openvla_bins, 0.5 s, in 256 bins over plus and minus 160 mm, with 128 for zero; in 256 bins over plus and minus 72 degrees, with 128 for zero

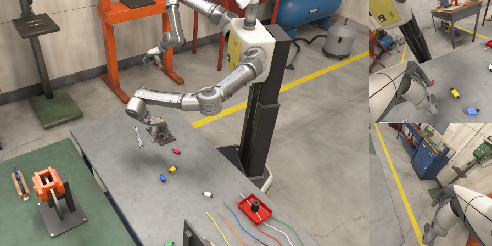R -197 -341 2119, -2 78 63, -93 -25 27, 32, tips 14 18 123, 17 84 124, 7 47 80, -10 43 71. L -118 89 1693, 7 91 41, -76 32 -57, 12, tips 16 -31 122, 18 -70 123, 7 -47 80, -11 -44 71. Base. Camera 1299, 3 -77 -63

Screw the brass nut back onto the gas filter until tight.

128 128 129 128 128 128 78 128 128 128 128 128 128 128 128 128 128 128 128 128 127 128 128 128 128 30 128 128 128 128 128 128 128 128 128 128 128 128 136 112 104
